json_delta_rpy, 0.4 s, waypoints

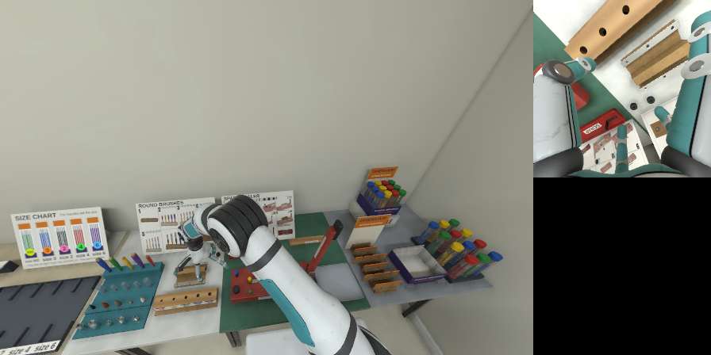R 489 422 136, 0 0 -100, 100 1 0, 117, tips 0 -69 146, 112 -36 129, 38 53 147, -38 52 147, -113 -36 129. Base. Camera 29 180 957, 80 -9 -60, -11 -99 0

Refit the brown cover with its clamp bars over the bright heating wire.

{"arm": {"position": {"x": 25.2, "y": 78.6, "z": -14.3}, "rotation": {"roll": 0.4, "pitch": -0.2, "yaw": 0.0}, "grip": 0.54, "thumb": {"thumb_x": 0.0, "thumb_y": 13.3, "thumb_z": 0.1}, "index": {"index_x": -0.5, "index_y": -0.1, "index_z": 0.4}, "middle": {"middle_x": -11.2, "middle_y": -14.8, "middle_z": 0.1}, "ring": {"ring_x": 11.0, "ring_y": -14.4, "ring_z": 0.1}, "little": {"little_x": -0.3, "little_y": 0.0, "little_z": -0.3}}, "base": {"forward": -0.1, "left": 0.2, "turn_left": 0.0}}
